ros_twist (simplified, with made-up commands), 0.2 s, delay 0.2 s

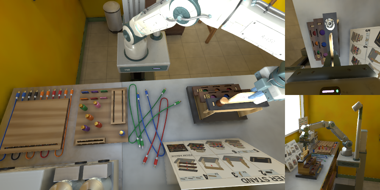R 491 459 271, 1 6 -100, 100 1 1, 5. Base. Camera 669 1 740, -40 3 -92, 6 100 1

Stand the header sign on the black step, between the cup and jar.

twist: {linear: {x: 0.001, y: 0.001, z: -0.006}, angular: {x: -0.04, y: -0.01, z: 0.00}}
gripper: {position: 0.000}
cmd_vel: {linear: {x: 0.000, y: 0.000}, angular: {z: 0.00}}
